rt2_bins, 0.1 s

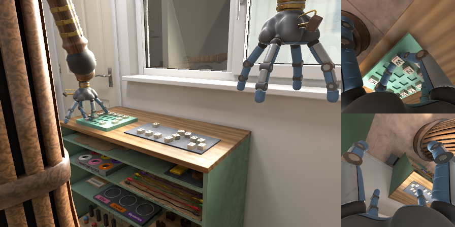R 416 -417 320, 0 0 -100, 0 100 0, 195, tips 0 -110 179, 109 0 179, 0 109 179, -109 0 179. L 369 645 40, 0 0 -100, -18 98 0, 26, tips 0 23 179, 136 0 165, 0 -23 179, -135 0 166. Base. Camera -180 -648 419, 66 70 -26, 73 -69 -1

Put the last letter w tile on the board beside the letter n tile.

0 128 128 128 128 128 128 0 128 128 128 128 128 128 128 128 128 128 128 128 128 127 134 128 128 128 216 128 128 128 128 128 128 128 127 128 128 128 128 128 128 128
